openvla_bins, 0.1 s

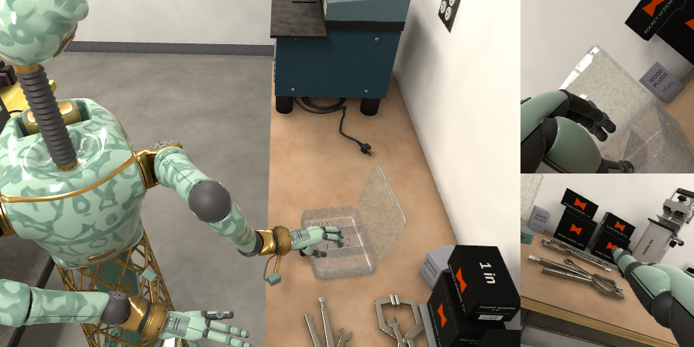R -86 308 819, 47 50 73, 84 -2 -53, 23, tips 47 87 63, 22 118 85, 3 128 86. L 162 173 986, 65 43 63, -72 62 32, 34, tips 12 -17 104, 18 -64 105, 3 -64 105. Camera 856, 0 -73 -68

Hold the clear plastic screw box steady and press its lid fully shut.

128 128 128 128 128 128 76 128 128 128 128 128 128 128 128 128 118 130 126 128 130 130 122 128 128 128 128 128 128 128 128 128
